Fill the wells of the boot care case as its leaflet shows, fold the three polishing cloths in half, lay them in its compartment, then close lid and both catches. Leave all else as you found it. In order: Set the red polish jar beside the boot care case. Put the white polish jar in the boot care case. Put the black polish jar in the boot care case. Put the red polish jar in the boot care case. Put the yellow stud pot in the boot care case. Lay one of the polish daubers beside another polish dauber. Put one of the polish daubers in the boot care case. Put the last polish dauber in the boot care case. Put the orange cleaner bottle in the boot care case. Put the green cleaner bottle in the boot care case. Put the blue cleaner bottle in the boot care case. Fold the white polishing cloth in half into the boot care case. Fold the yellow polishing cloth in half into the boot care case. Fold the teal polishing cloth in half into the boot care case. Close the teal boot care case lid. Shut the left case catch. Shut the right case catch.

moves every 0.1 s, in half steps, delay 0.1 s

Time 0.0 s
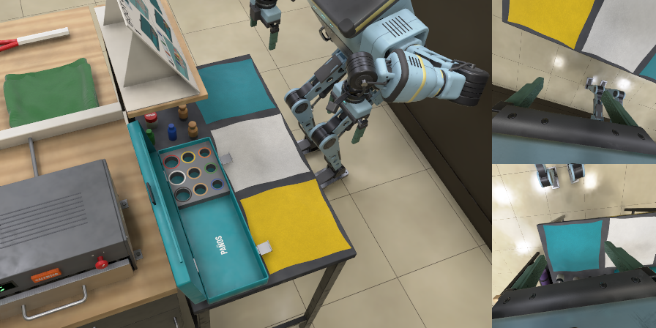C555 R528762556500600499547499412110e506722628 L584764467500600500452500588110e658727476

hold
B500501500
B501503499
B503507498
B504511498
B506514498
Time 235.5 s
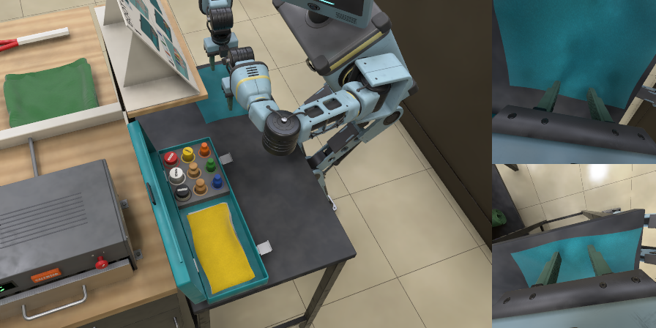C555 R494815573500600499594500535051e484755649 L512815527500600500594500534051e539757454

R500512500 L500512500
hold
R500504500500500500497 L500504500500500500497
R500504500500500500496
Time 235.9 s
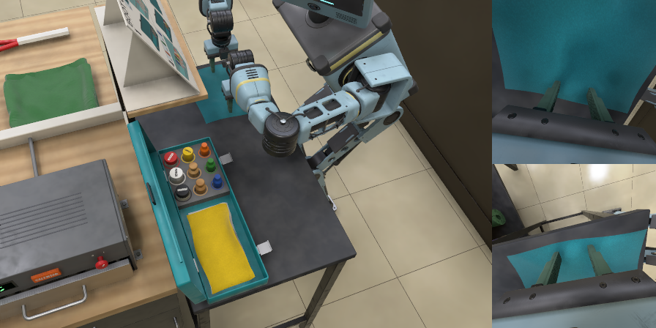C555 R494817573500600500594500535051e484756649 L512817527500600500594500534051e539758454

hold
R497504500500500500503
hold
R500504500
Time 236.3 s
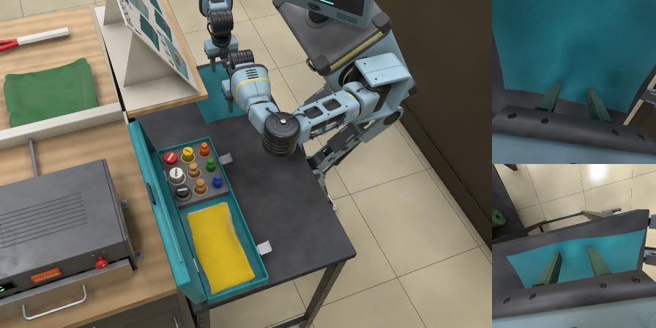C555 R494817573500600500594500535050e484756649 L512817527500600500594500534048e539759454

hold
hold
R500504500500500500494 L499504498500500500495
hold
hold
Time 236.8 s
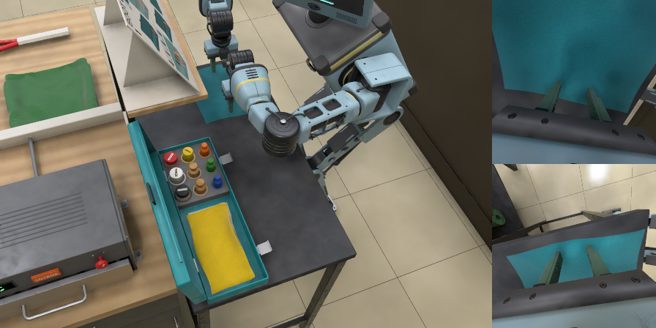C555 R494817573500600500594500535045e484756649 L512817527500600500594500534044e539759454

hold
R498504501500500500494 L500504500500500500494
hold
hold
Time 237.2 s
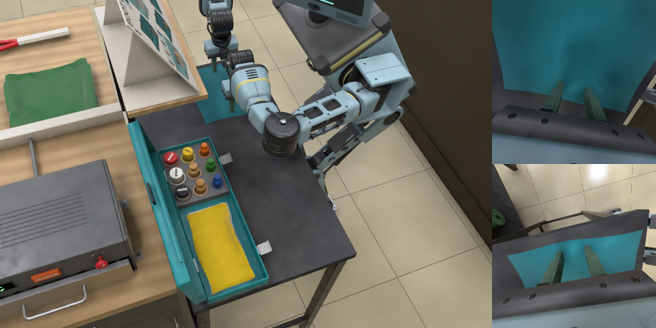C555 R494817573500600500594500535039e484756649 L512817527500600500594500534038e539759454

hold
R497504500498500501494 L499504498500500500494
hold
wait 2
R497504500500500500494 L499504498500500500494
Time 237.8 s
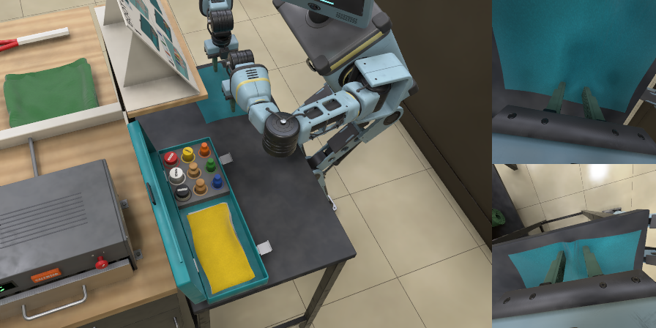C555 R494817573500600499594500535034e484756649 L512817527500600500594500534033e539759454

hold
hold
hold
R499504498500500500494 L499504498500500500494
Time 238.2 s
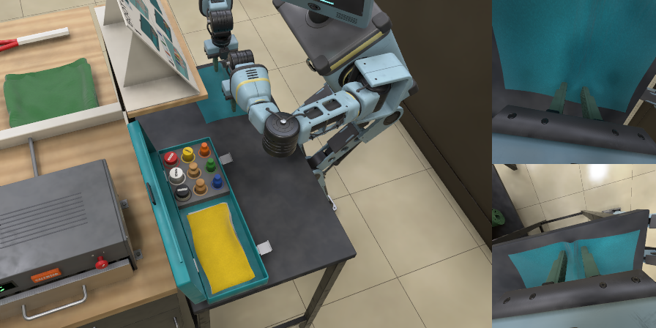C555 R494817573500600499594500535028e484756649 L512817527500600500594500534027e539759454

hold
hold
hold
R498504501500500500494 L500504500500500500494
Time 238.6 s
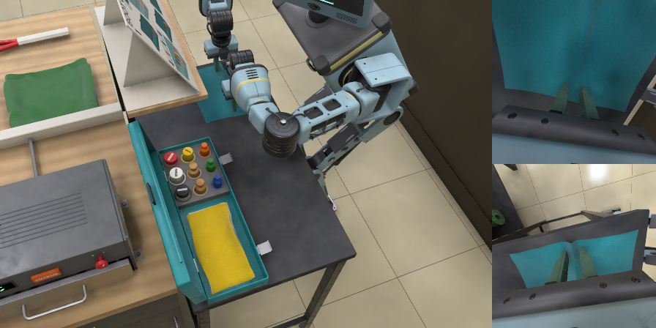C555 R494817573500600500594500535022e484756649 L512817527500600500594500534021e539759454

hold
hold
hold
R500504500500500500494 L499504498500500500494
hold
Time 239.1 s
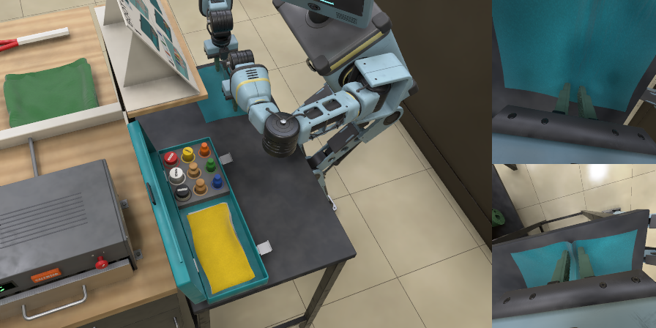C555 R494817573500600499594500535011e484756649 L512817527500600500594500534010e539759454

hold
hold
R500504500500500500497 L500504500500500500497
R500504500500500500497
L500504500500500500505
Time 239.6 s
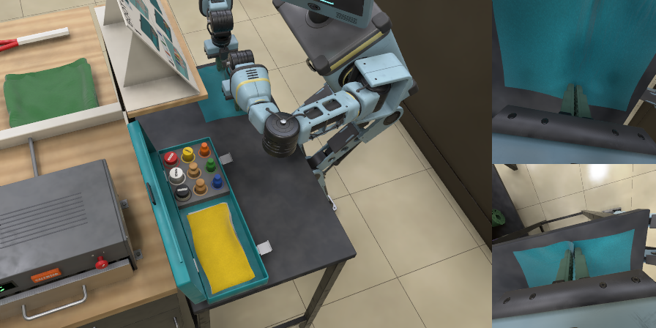C555 R494817573500600499594500534006e484756649 L512817527500600500594500534003e539759454

hold
R500504500500500500497 L500504500500500500497
hold
hold
